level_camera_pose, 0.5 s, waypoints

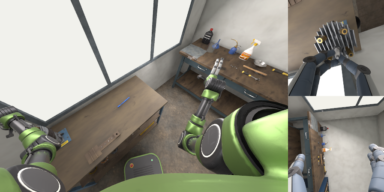R 488 493 562, 46 0 89, 0 -100 0, 126, tips 0 -87 139, 12 86 140, -12 85 140. L -819 743 218, 1 100 1, -95 2 -31, 1, tips 0 12 145, 12 -11 147, -12 0 143. Base. Camera 1029, 0 82 57, 100 0 0
R622623390546500589500400500126t500500500i500500500m500500500 L295686305501600501405502469001t500500500i500500500m500500500 B500500500

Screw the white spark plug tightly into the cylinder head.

Ri500501499m500500499 L294684303487599508493507400018t500506500i500495500m500484504 B501500500
